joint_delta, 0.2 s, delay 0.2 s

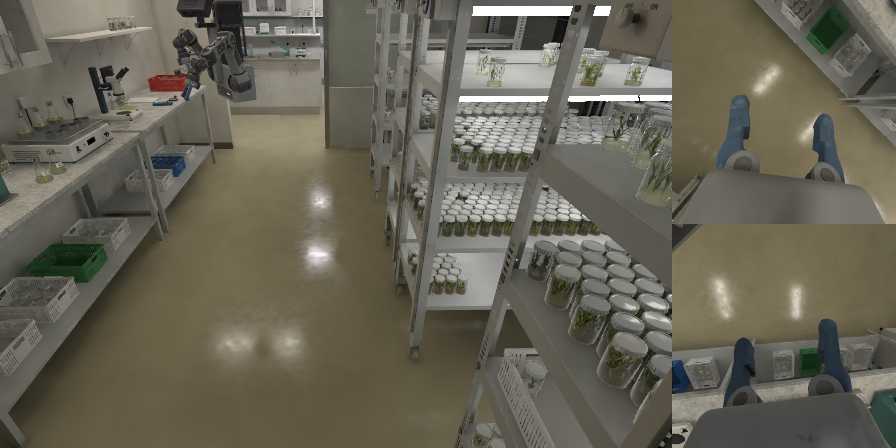R joints 151 16 78 98 60 -66 31, 271 -10 606, -12 24 -96, 33 92 19, 72. L joints 167 6 -39 102 -31 -35 -19, 426 393 561, 53 -4 -85, -8 -100 0, 72. Torso joints 639. Base. Camera 946 2554 1006, -49 -71 -51, -83 56 0

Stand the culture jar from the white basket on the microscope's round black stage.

R500501501501500500501500 L500500500501500500500500 B510626549
